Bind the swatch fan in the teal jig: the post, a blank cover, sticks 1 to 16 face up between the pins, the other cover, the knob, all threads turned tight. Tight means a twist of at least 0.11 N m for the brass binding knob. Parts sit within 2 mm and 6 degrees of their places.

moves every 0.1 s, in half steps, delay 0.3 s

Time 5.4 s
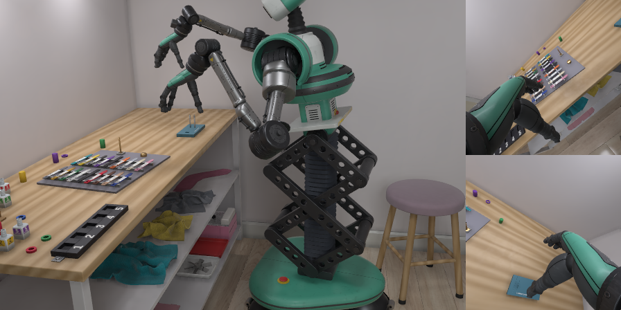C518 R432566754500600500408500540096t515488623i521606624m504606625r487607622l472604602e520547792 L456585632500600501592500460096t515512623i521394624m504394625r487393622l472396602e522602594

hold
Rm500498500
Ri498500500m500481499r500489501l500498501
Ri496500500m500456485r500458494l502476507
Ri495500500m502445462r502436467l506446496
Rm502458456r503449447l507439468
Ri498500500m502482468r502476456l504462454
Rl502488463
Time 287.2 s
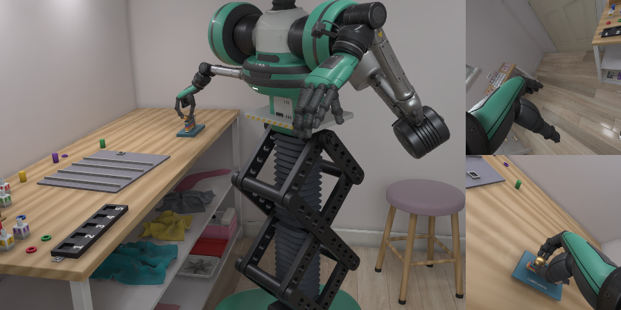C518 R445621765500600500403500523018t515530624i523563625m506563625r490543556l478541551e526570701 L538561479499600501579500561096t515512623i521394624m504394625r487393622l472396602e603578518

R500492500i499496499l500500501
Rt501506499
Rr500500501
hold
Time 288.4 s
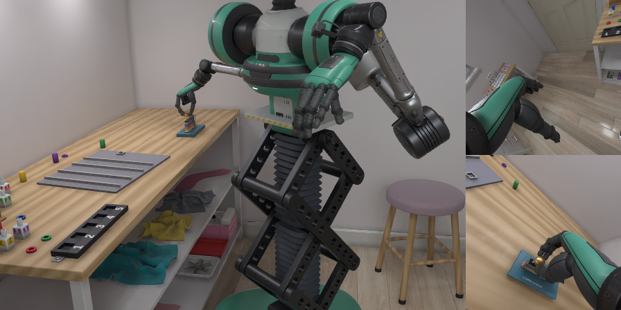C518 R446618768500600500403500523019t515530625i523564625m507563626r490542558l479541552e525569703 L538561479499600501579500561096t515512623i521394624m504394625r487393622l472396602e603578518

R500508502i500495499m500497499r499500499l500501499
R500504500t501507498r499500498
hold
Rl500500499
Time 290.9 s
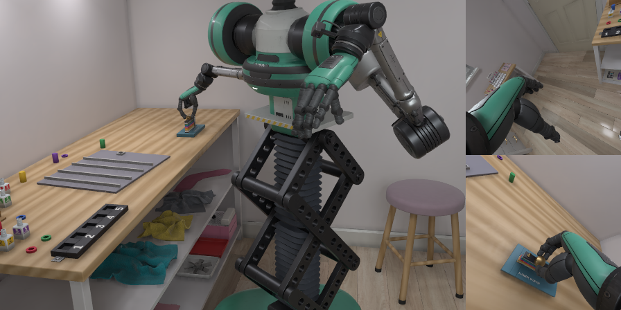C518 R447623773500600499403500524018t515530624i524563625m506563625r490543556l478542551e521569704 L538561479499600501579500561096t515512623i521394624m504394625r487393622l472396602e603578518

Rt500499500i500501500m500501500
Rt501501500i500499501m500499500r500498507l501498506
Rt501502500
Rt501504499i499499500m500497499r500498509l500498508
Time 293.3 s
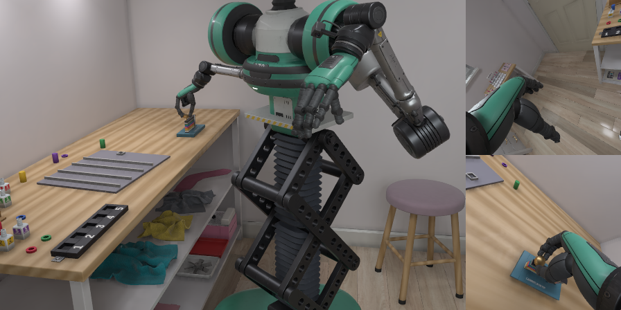C518 R445620766500600499403500524017t514531624i523564625m506562626r490543556l478542551e526570702 L538561479499600501579500561096t515512623i521394624m504394625r487393622l472396602e603578518

R500500500502500500500t500505499r500499503
R500502500t500509498i499496499m500496498r500500501
R500504500t500508498m500496498
R500506500t500506499
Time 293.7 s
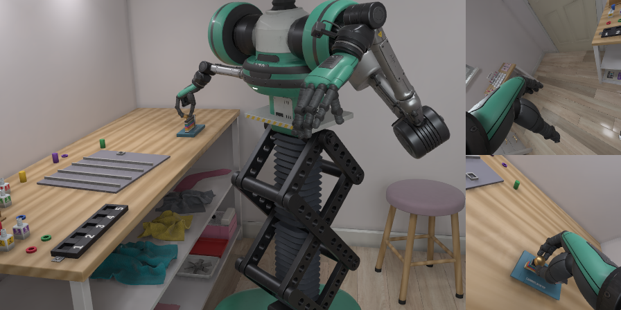C518 R445620766500600500403500524018t514530624i524564626m506563626r490542557l479541552e526570702 L538561479499600501579500561096t515512623i521394624m504394625r487393622l472396602e603578518

R500504500t500505499i500497499m500497499
R500504500r500500501
R500504500l500499501
R500504500t500505499i500498500m500498500r500499502l500499502
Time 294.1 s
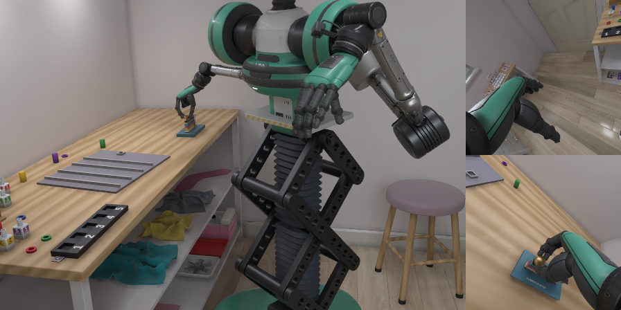C518 R445621766500600500403500524018t514530624i524563625m506562625r490542558l479541553e526570702 L538561479499600501579500561096t515512623i521394624m504394625r487393622l472396602e603578518

R500502500
R500502500t501504499r500499502
R500504500t501503499i499498499l501500501
Rm500498499r500500502l501500502
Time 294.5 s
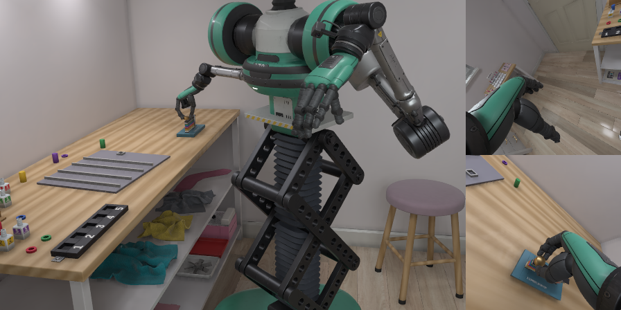C518 R445622766500600500403500524018t514530624i524564626m506563626r490542560l478540554e526571701 L538561479499600501579500561096t515512623i521394624m504394625r487393622l472396602e603578518

R500498500t500502499
Rt500503500i500499500r500500502
Rl500499501
R500500500
hold
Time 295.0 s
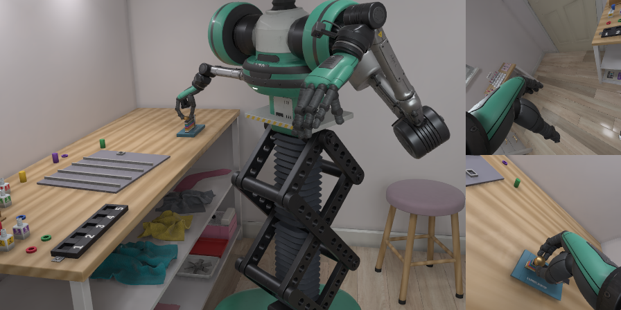C518 R445622766500600500403500523019t514529624i524563625m506562626r490541562l479540556e525571701 L538561479499600501579500561096t515512623i521394624m504394625r487393622l472396602e603578518

hold
R500500500500540500500l500500501
R500500500500578500500r500500501e524520470
R500500496500592502500t501502499
R498500498500594502500
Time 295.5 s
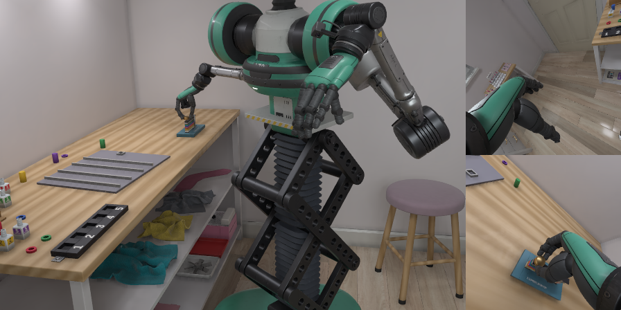C518 R445622766500600500404500527019t514530625i524564626m506563626r491541563l479539557e526571701 L538561479499600501579500561096t515512623i521394624m504394625r487393622l472396602e603578518

R498502500500596500500
R498500500500590500500t502503499
R498500500500558500500t502506499i499497499m500497499r499500499l500500499
Rt502508499i499496499m500496499r499500497l500501498
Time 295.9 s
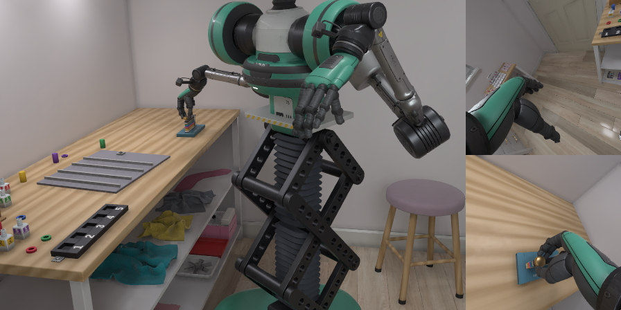C518 R445622766500600500441500581019t513529624i524564626m506563626r491541564l479539558e528576695 L538561478499600501579500561096t515512623i521394624m504394625r487393622l472396602e603578518

R500500500500504498500t502510498m500495498
Rt502509498r500500497l501501498
Rt502507498m500496498r500500497l501501498
Rt501504499i500498499m500498499r500500498
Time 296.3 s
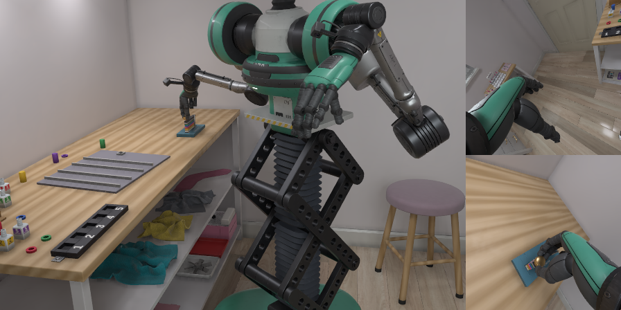C518 R445622766499600500472499596018t514530624i524563625m506562626r490541562l478540557e521582692 L538561479499600501579500561096t515512623i521394624m504394625r487393622l472396602e603578518

Rt500501500i500499500m500499500r500500501l500500501
R500500500500494500500t500499500i500501500m500501500
R500500500500454500500t500499500i500501500m500501500
R502500500500412500500t500498500i500502500m500502500
R504498502500398500500t500498500i500503500m500503500
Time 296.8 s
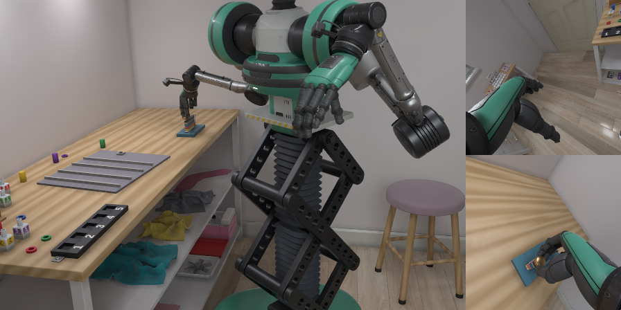C518 R445622766500600500472500596018t514530624i524564625m507562626r490541560l479541555e521582693 L538561479499600501579500561096t515512623i521394624m504394625r487393622l472396602e603578518

R504496502500400500500t500496500i500504500m500506500r500500501e521452534
R500496502500400502500t501497500m500504500r500500502l500500501
R498496502500400502500r500499503l500499503
R500496504500398502500t501500500r500499503
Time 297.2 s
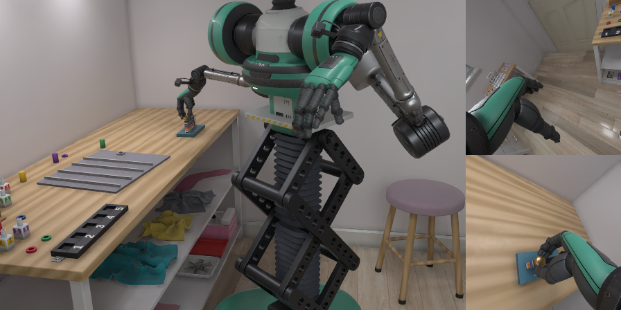C518 R445622765501600500429501570023t514528625i524566626m507565626r490541561l478540556e528575696 L538561479499600501579500561096t515512623i521394624m504394625r487393622l472396602e603578518

R500498502500392500500r500500502l501499502
R498498500500390500500
R498498500500394500500r500500501
R498500500500408500500
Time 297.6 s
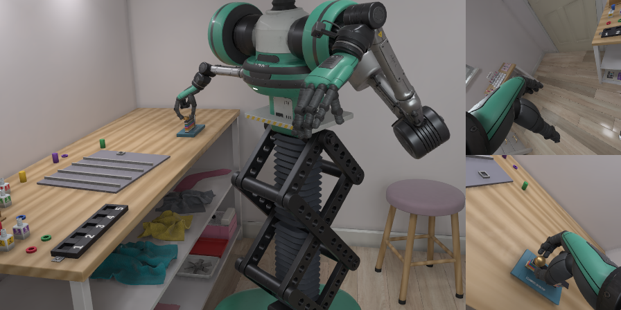C518 R445622766501600500400501504029t515525625i524569625m507569626r490540564l478539558e523568705 L538561478499600501579500561096t515512623i521394624m504394625r487393622l472396602e603578518

R498498500500446500500
R500498500500480498500
hold
hold
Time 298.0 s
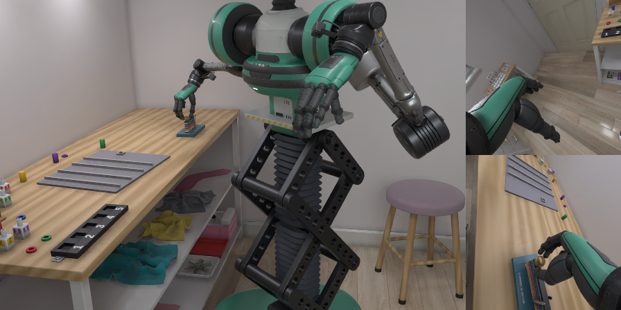C518 R445622766499600500424500435029t515525625i524569625m507569626r490540566l479539559e501559714 L538561479499600501579500561096t515512623i521394624m504394625r487393622l472396602e603578518

hold
Rt500501500i500499500m500498500
Rt500506500i500495500m500494500
hold
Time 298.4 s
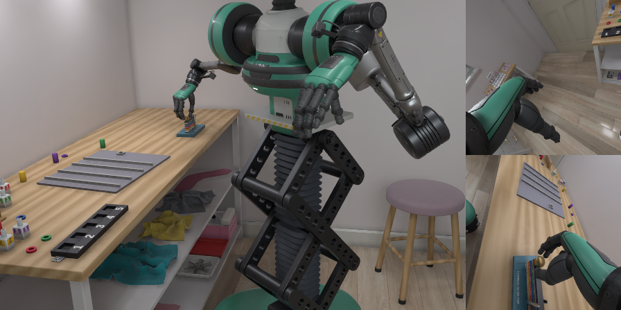C518 R445621766500600500430500428029t515525625i524569625m507569626r490540566l479539559e496557715 L538561479499600501579500561096t515512623i521394624m504394625r487393622l472396602e603578518

Rt500501500i500499500m500498500
Rt500505498i499498499m500497498r500500499
Rt501509497i499496498m499495497r500500497l500500498
Rt501506498i500497499m500496498
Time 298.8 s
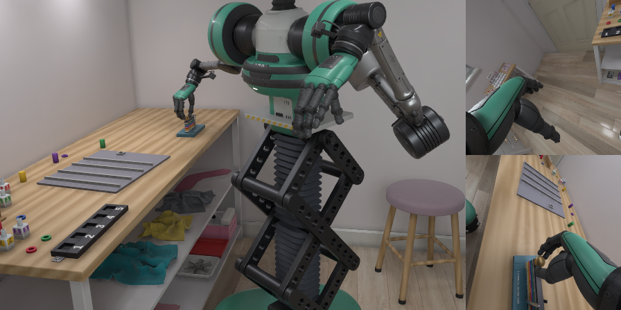C518 R445622766500600500430500428021t515529625i524565626m507564626r490540566l479539559e496557715 L538561479499600501579500561096t515512623i521394624m504394625r487393622l472396602e603578518

Rt500504499m500497499r500500497l501500497
R500498500500498502500t500505499i500498500m500497499r500500497
R500500500500520500500t500507499m500496499l501501498
R500500500500560500500r500500497l500500498
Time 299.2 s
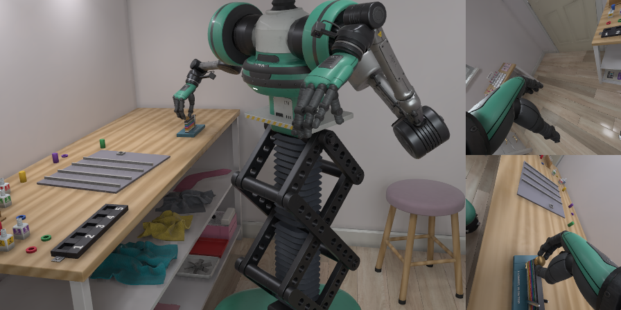C518 R445622766500600500430500428019t515530624i524564625m506564625r490540563l479539557e497557715 L538561479499600501579500561096t515512623i521394624m504394625r487393622l472396602e603578518

R504500500500588500500t501508498i499497499l500500498
R504502500500604502500t502509498i499496499m500495498r500501497l500500498
R500502500500612502500t502510497m499494498l500501498
R498502498500612502500r500501498l500501498e571554436
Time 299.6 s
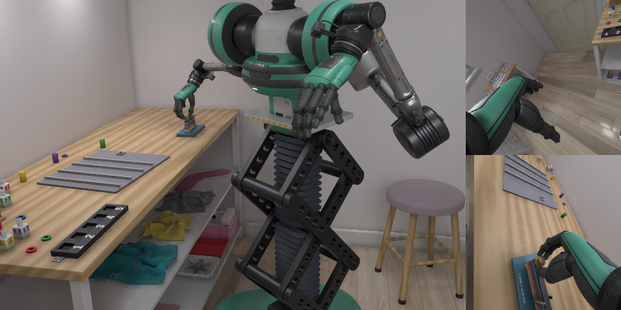C518 R445622766501600501413501450018t514531624i524564625m507564625r490540560l479540555e504560713 L538561479499600501579500561096t515512623i521394624m504394625r487393622l472396602e603578518

R498502496500608502500r500501498e536570429
R498502498500608502500i499495499l500501499
R498502500500610502500e496552450
R498502500502610500500t502509498r499501499l500501499
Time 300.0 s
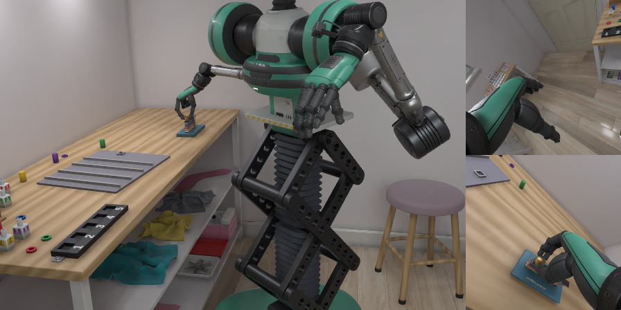C518 R445622766501600500404501527017t514532624i524564625m506563625r490541557l478540552e524570703 L539561478499600501579500561096t515512623i521394624m504394625r487393622l472396602e603578518

R498500500502606500500t502507498i499496499m500496498
R498500500502570500500t501503499i500499499m500498499r500501500e465522491
R498500500500524500500t500499500i500501500m500501500r501499501l500499501
R502500502500466498500i500502500
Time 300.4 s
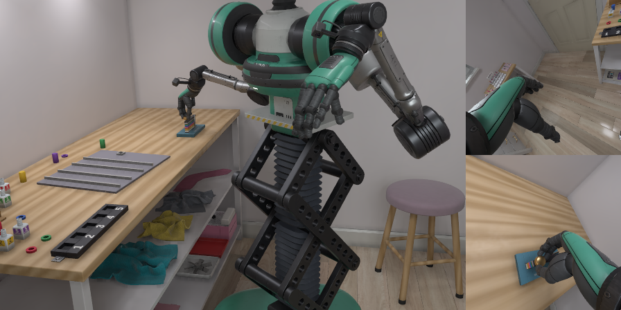C518 R445622765500600500451500587017t514531624i524563625m506563625r490542556l478541551e524582692 L538561478499600501579500561096t515512623i521394624m504394625r487393622l472396602e603578518

R502500502500416498500t500499500i500502500m500502500
R502500502500396498500t500498500i500503500m500503500
R502498502500394500500t500497500m500503500
R500496502500394502500t500498500
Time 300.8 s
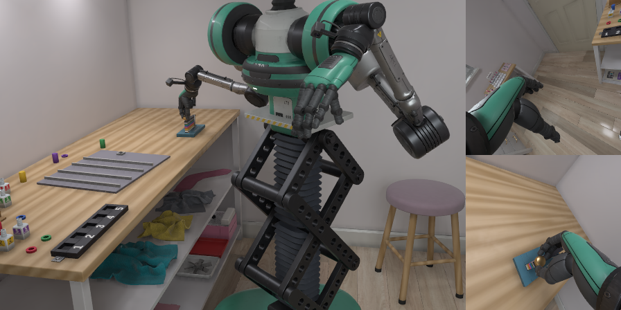C518 R445622766500600500453500588020t514530624i524565625m506564625r491541557l478541552e521583691 L538561479499600501579500561096t515512623i521394624m504394625r487393622l472396602e603578518

R500496504500396502500t500498500r500499502l500500502e470468543
R500498502500394502500r499501504l500500503
R498498500500390500500r499500505l501499503
R498496502500390500500t501504500i500496500m501495500r499500507l501498506
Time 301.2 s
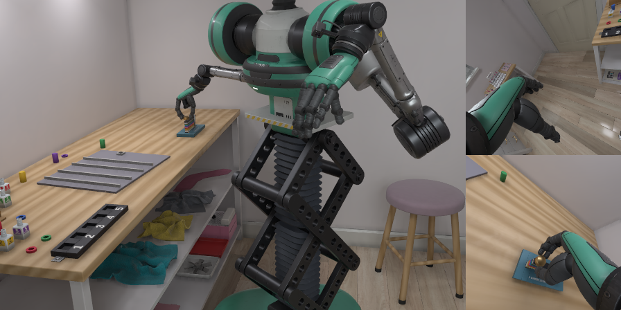C518 R445622766501600500405501530026t514527624i524568625m506568625r491541557l478541552e527572699 L538561479499600501579500561096t515512623i521394624m504394625r487393622l472396602e603578518

R498498502500396500500l501499505
R498500500500412500500i500496500
R498498498500446500500t500501500i499500500m500500499r500500501
R500498500500488500500t500505499i499499500m500498499r500500499l500500499
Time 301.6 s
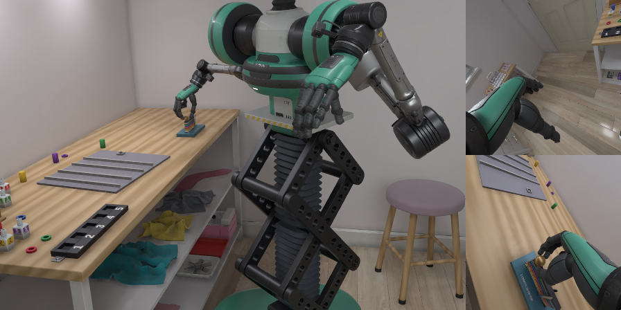C518 R445622766500600501411500454023t515528624i524566625m506566625r490541564l479539557e512565710 L538561479499600501579500561096t515512623i521394624m504394625r487393622l472396602e603578518

R502500500500538498500t500509497i499497499m499497498r500500497l501500497
R502502500500576498500t500509497
R504502500500598500500t501510497i500494498m500494498r500500497l501501497
R502502500500610502500t501509498r500500497l501500498
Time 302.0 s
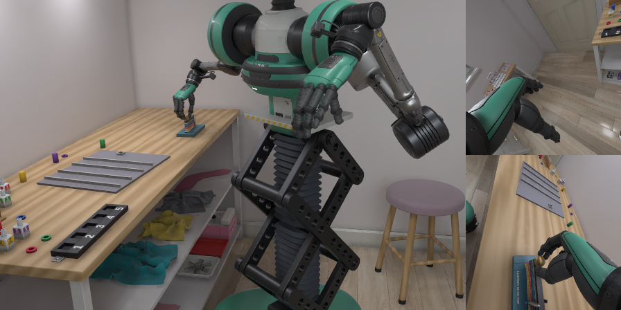C518 R445622766500600501427500431020t515530624i523565625m507564625r490541565l479539559e497558715 L538561479499600501579500561096t515512623i521394624m504394625r487393622l472396602e603578518

R500502498500612502500l500500498
R500500496500608502500i499496499r500500497l500500498e567538444
R498500498500606502500t502510498l500500498
R498500500502604502500e518540456
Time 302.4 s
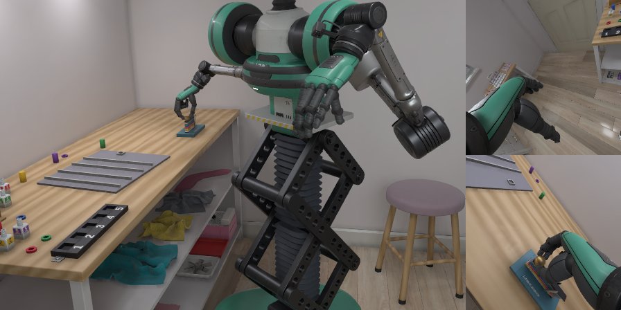C518 R445622766501600500400501496018t514531624i524563625m507563625r490541561l479540555e518568707 L539561479499600501579500561096t515512623i521394624m504394625r487393622l472396602e603578518

R498502498502606502500r500501497l500501498
R498500498500610502500
R498500500500596500500
R496500502502556500500
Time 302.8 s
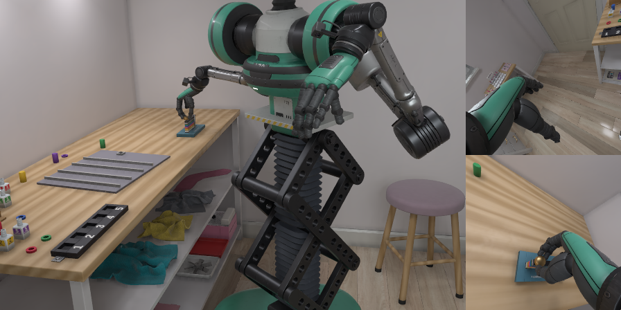C518 R445622766500600500426500567018t514531624i524563625m507563625r490540559l479540553e528575697 L538561479499600501579500561096t515512623i521394624m504394625r487393622l472396602e603578518

Rr500501499l500501499
hold
hold
R500500500500502500500t501506498i500498499m500497499
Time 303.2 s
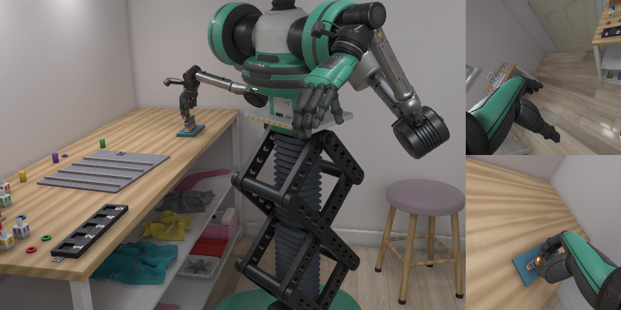C518 R445622766499600501471499596018t514531624i524563625m507563625r490541557l478541552e521584691 L538561479499600501579500561096t515512623i521394624m504394625r487393622l472396602e603578518

R500500500500496500500t500501500i500499500m500499500
R500500500500456498500t500499500i500501500m500501500
R502500500500412498500t500499500i500502500m500502500
R504500502500394500500t500498500i500502500m500503500
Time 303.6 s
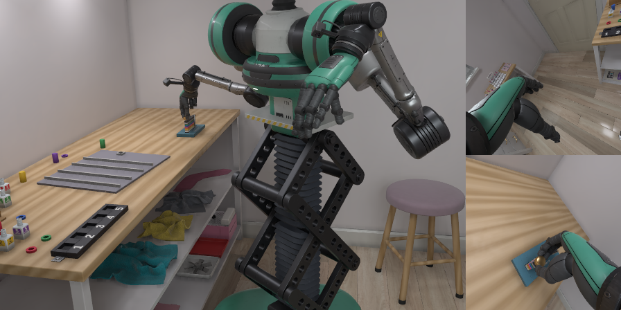C518 R445622766499600501472499596018t514530624i524564625m507564625r490542556l478542551e520584691 L538561479499600501579500561096t515512623i521394624m504394625r487393622l472396602e603578518

R504498502500394502500t500498500i500503500m500503500
R500496502500396502500t500498500e493458539
R498496502500398502500i500501500
R498498502500394500500t500498500r500499502l500499501
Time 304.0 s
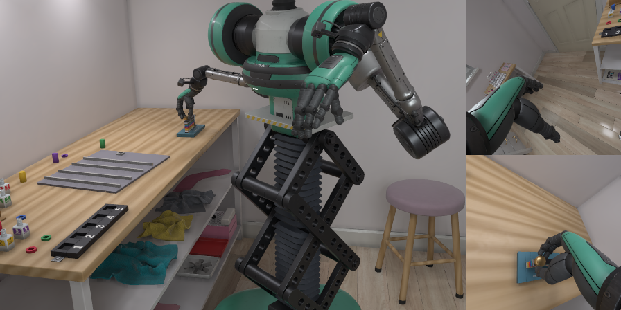C518 R445622766501600500422501563023t514528624i524566625m507566625r490542556l478542551e527576696 L538561479499600501579500561096t515512623i521394624m504394625r487393622l472396602e603578518

R500498502500390500500t501500500i500501500r500498507l500498505
R498496502500392502500t501504500i500497500m500496500r500498510l501498509
R498498502500398500500
R500500500500414500500m500496500
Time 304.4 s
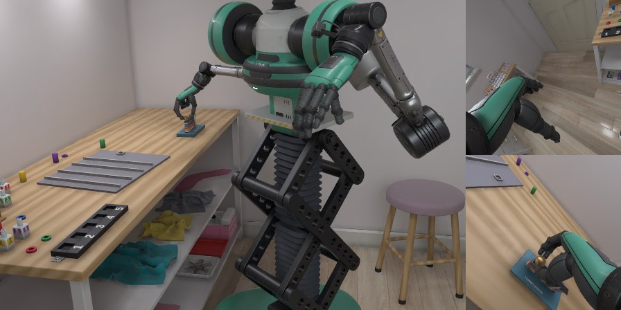C518 R445622766501600501400501490026t514526624i524567625m507568625r490541557l478541552e522568705 L538561479499600501579500561096t515512623i521394624m504394625r487393622l472396602e603578518

R500498500500450500500t500499500i500501500m499500500
R500500500500492498500t500503499i500499500m499499500r500501499l500500499
R502502500500542498500t500507498i499497499m500498499r500500497l500500497
R504502500500580500500t500508498m500497499
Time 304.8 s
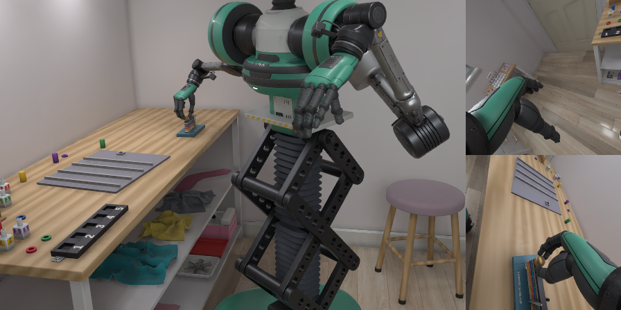C518 R445622766499600500428499430020t515530624i524565625m507564625r490540566l479539560e500559714 L538561479499600501579500561096t515512623i521394624m504394625r487393622l472396602e603578518

R504502500500600500500t501507498i499496499m500497498r500500497l501500497
R502500498500610500500t502508498m500496498r500500497l501501498
R500500498500612502500t503508498i500496499r500500497l501501498e590540444
R500500498502608502500m500496499r500500497l500500498e566538446
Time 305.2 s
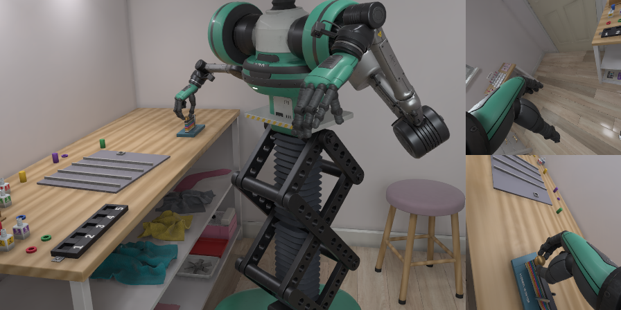C518 R445622766500600500408500460018t514531623i523565625m506563625r490540564l479539557e508562712 L538561479499600501579500561096t515512623i521394624m504394625r487393622l472396602e603578518

R498500498502604502500r500500497l500500498
R498500498500602502500t502508498l500500498
R498500498500602502500i499496499r500501497l500501498e491544463
R496500498502608502500
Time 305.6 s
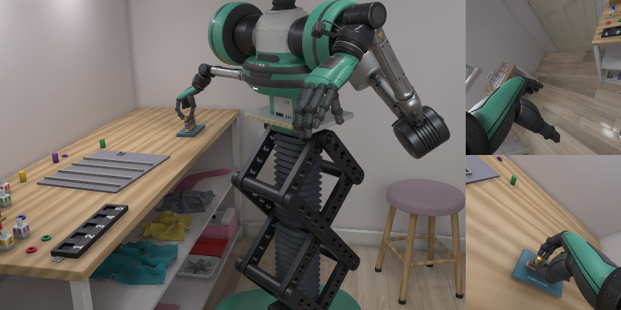C518 R445622766501600500407501537017t515532623i524565625m506563624r490540560l479540555e526571701 L538561479499600501579500561096t515512623i521394624m504394625r487393622l472396602e603578518

R496500500502596502500t501505499i499497500m500498500r500500499l500500499
R498498500502556500500t500501500i500499500m500499500r500499501l500499501
R500498500502504498500t500499500i500501500m500501500
R500500500500444498500t501499500i500502500m500502500r500500501
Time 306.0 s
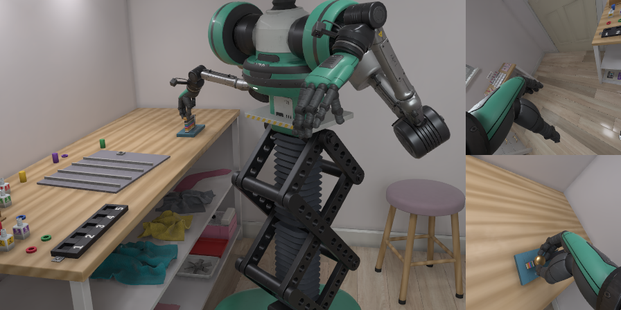C518 R445622765499600500458500591017t514532623i524565625m506563624r490541557l479541552e525580693 L538561479499600501579500561096t515512623i521394624m504394625r487393622l472396602e603578518

R502500502500404500500t501498500i500503500m500503500
R504498502500394500500
R502496502500396502500
R498496502500396502500i500499500
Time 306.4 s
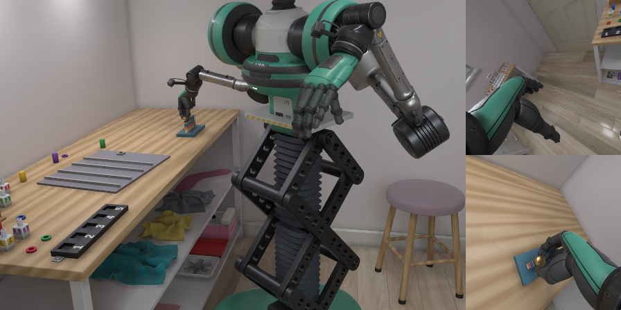C518 R445622765501600500447501585021t515530624i524567625m506564625r491540558l478540553e524581693 L538561479499600501579500561096t515512623i521394624m504394625r487393622l472396602e603578518

R498496504500396502500
R498496502500392502500t500498500m500501500r500500502l500500502
R500498502500390502500t500500501i500499500m500498500r499500508l501499506
R498498502500394500500t500503500i500496500m500496500
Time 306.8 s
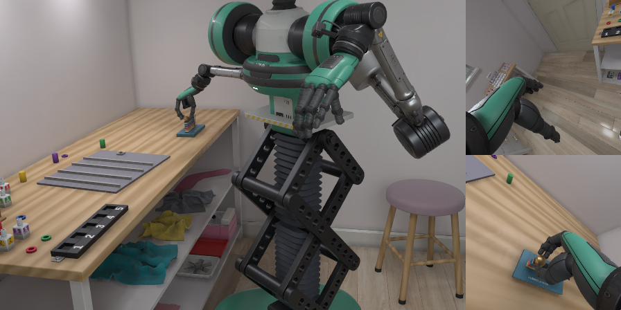C518 R445622766501600500403501524023t515529624i524567625m506566625r491540559l478540553e528570701 L538561479499600501579500561096t515512623i521394624m504394625r487393622l472396602e603578518

R498500500500400500500t500503500
R498498500500424500500t501503499i500498500m500499500r500501501l500500501
R500498500500460500500t501507498i499497499m500498499r500501498l500501498
R502500500502508498500t501511497i499495498m500497498r500500497l501500497
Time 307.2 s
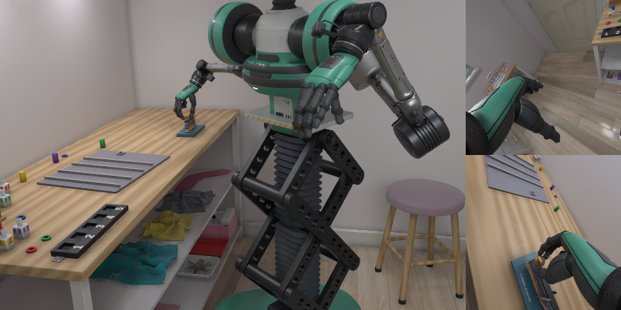C518 R445622766500600500414500448020t515529624i524565625m506564625r490540566l479539559e510562711 L538561479499600501579500561096t515512623i521394624m504394625r487393622l472396602e603578518

R504502500502556498500t500510497m500496498r500500497l501500497
R504500500500588500500r500500497l501500498
R502502500500604502500t501509498r500500497l500500498
R500502498500612502500r500500497l500500498
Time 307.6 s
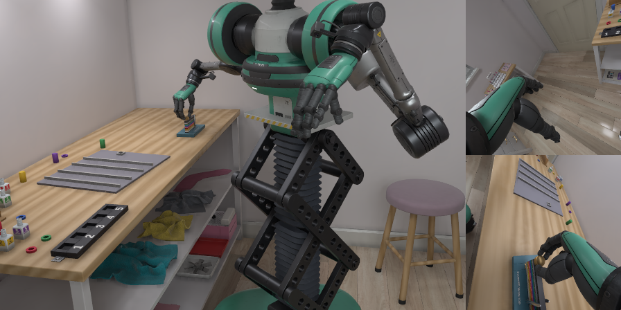C518 R445622766500600501423501436018t515531624i524564625m506563624r490540564l479539557e498558715 L538561479499600501579500561096t515512623i521394624m504394625r487393622l472396602e603578518

R500502496500612502500r500500497l500500498e573556436
R500502498500610502500e538572428
R498502500500610502500r500501497l500501498
R498502498500610502500e496554448
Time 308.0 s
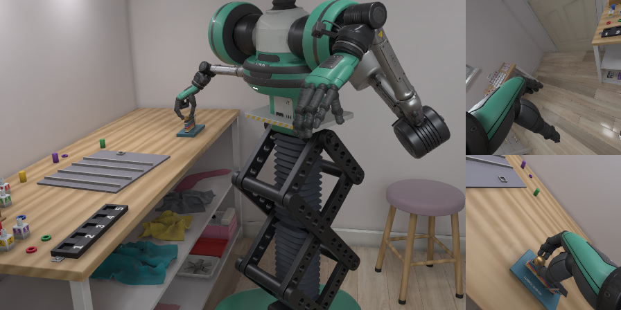C518 R445622766501600500400501506017t514532624i524564625m506563624r490540560l479539555e521567706 L538561479499600501579500561096t515512623i521394624m504394625r487393622l472396602e603578518

R498502498500612500500
R498500500500610500500t503509498r500501499l500501499e453544470
R498500502502574500500
R498500500504530500500
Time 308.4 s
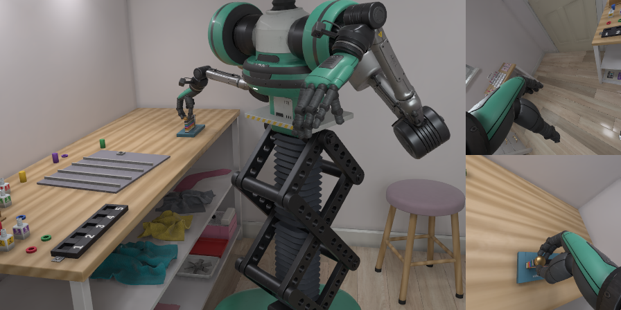C518 R445622765500600500434500575017t514532624i524564625m506563624r490541558l478540552e525579694 L538561478499600501579500561096t515512623i521394624m504394625r487393622l472396602e603578518

Rr500501499l500501499
hold
R500500502500500500500t502507498i499496499
Rt501503500i500499500m500499500
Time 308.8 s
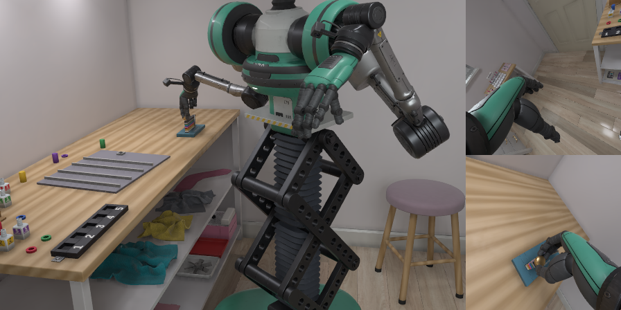C518 R445622766500600501472499596017t514532624i524564625m506563624r490541557l478541552e519586690 L538561479499600501579500561096t515512623i521394624m504394625r487393622l472396602e603578518

R500500500500498500500t500499500i500501500m500501500r500499501l500499501
R500500500500460500500t500499500i500501500
R500500500500416498500t500498500i500502500m500502500
R504500502500396500500t500498500i500502500m500503500
R502498502500394502500i500502500
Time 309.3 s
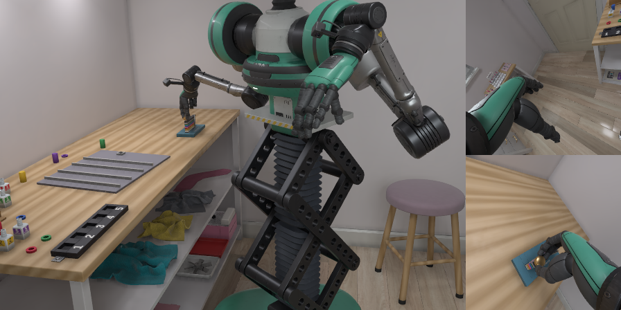C518 R445622766500600501471499596019t514531624i524565625m506564625r490542556l478542551e519585689 L538561479499600501579500561096t515512623i521394624m504394625r487393622l472396602e603578518

R500496502500396502500i500500499
R500496502500396500500t500498500i499500500r500500502l500500502
R500498502500394500500m500501500l500500503
R498498502500390500500i500501501
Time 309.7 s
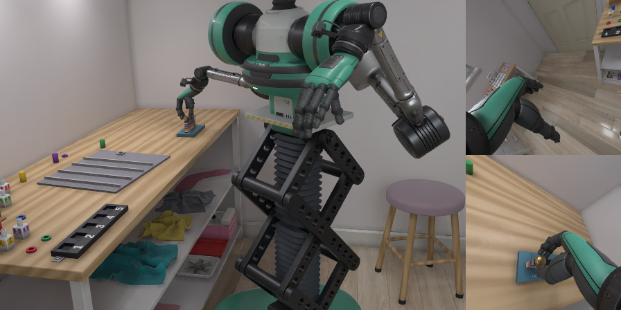C518 R445622765501600500418500557024t514528624i524567625m506567624r490541557l478541552e527576696 L539561479499600501579500561096t515512623i521394624m504394625r487393622l472396602e603578518

R498498502498390502500t501504500i500497501m500497501r500499507l501498506
R498498500498396500500
R498498500500412500500i500495500m500496500
R500498500502446500500i500498499m500499499
